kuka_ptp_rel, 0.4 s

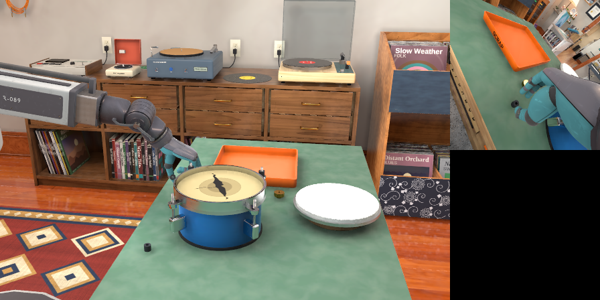R joints 18 81 36 18 -48 -32, 643 -131 47, -1 0 -100, 100 9 -1, 29, tips 15 26 122, 24 70 123, 6 70 122, -8 32 79, -18 32 70. Torso joints 609. Base. Camera 443 -1351 592, 24 91 -35, 97 -25 0

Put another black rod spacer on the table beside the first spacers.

PTP_REL {A1 1.22, A2 10.28, A3 0.5, A4 1.52, A5 -11.48, A6 -2.55}
GRIP(24.3)
SET_thumb({thumb_x 0.1, thumb_y 0.4, thumb_z -0.4})
SET_index({index_x -1.0, index_y -2.1, index_z 0.0})
SET_middle({middle_x 0.0, middle_y -1.9, middle_z 0.0})
SET_ring({ring_x 0.0, ring_y 0.1, ring_z -0.7})
SET_little({little_x -0.5, little_y -0.3, little_z 0.2})
